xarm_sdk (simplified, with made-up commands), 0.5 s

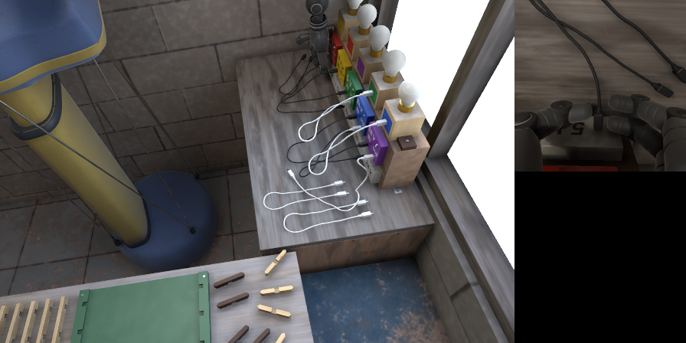R 854 -71 816, 10 -2 -99, 27 96 1, 19, tips 0 -22 159, 15 19 160, -15 20 160. Camera 296 -1047 1683, 14 57 -81, 93 -36 -10
arm.set_servo_cartesian([853.6, -70.6, 816.3, 179.5, 5.7, 164.1])
arm.set_gripper_position(104)
arm.move_thumb(0.0, -21.6, 159.1)
arm.move_index(15.2, 19.1, 159.8)
arm.move_middle(-15.2, 19.9, 159.8)

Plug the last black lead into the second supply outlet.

arm.set_servo_cartesian([857.3, -73.7, 816.9, 179.6, 5.7, 164.1])
arm.set_gripper_position(114)
arm.move_thumb(0.0, -22.5, 158.1)
arm.move_index(15.2, 20.6, 159.8)
arm.move_middle(-15.2, 21.0, 159.8)
